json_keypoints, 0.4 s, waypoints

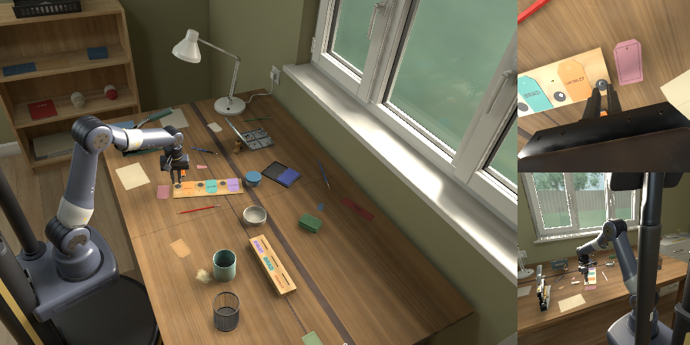R 515 89 789, -1 -1 -100, -87 49 0, 14. Base. Camera -12 -1048 1929, 49 57 -66, 79 -61 5
{"arm": {"points": [516.3, 90.3, 908.6, 530.0, 81.2, 788.5, 500.4, 97.6, 788.7]}, "base": [0.0, 0.0, 0.000]}

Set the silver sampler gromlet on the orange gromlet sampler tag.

{"arm": {"points": [516.7, 89.5, 890.8, 530.6, 80.4, 770.7, 500.9, 96.8, 770.8]}}
